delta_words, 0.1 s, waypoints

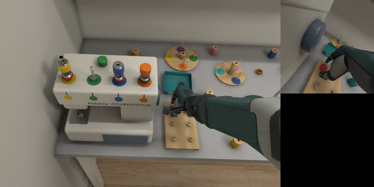R 139 648 397, -20 98 5, 12 -2 99, 22, tips 15 21 124, 15 73 126, 6 44 74. Base. Camera 687, 3 82 57, 100 -4 0

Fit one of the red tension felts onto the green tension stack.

R left 1 down 6 away 1 tipaway 0 close 1t500500500i500500500m500500499 B500500500
